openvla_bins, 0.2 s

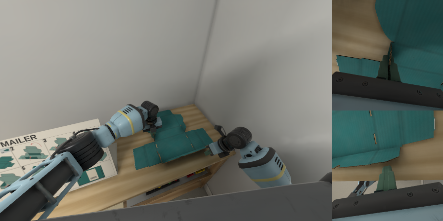R 220 228 593, -33 58 74, 89 -8 45, 0. L -80 154 690, 2 78 63, 94 -22 25, 2. Base. Head -6 43. Camera 617, 0 -73 -68

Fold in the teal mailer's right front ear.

130 121 139 128 128 128 0 128 128 128 128 128 128 0 128 128 128 128 128
